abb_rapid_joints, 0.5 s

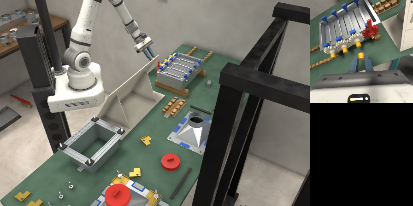R joints -35 24 128 -69 42 158, 494 133 118, 46 -44 -77, -84 -50 -22, 18. Torso joints 532. Base. Camera 193 -1392 1051, 15 75 -64, 98 -21 -1
MoveAbsJ [-34.9,24.1,128.4,-69.1,41.9,157.7], vmax, fine, tool0;
g_MoveTo 17.7;
Set_torso [531.8];
Set_base [0.0,0.0,0.0];

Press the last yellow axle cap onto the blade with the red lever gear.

MoveAbsJ [-38.0,29.6,137.4,-85.5,48.3,164.8], vmax, fine, tool0;
g_MoveTo 0.0;
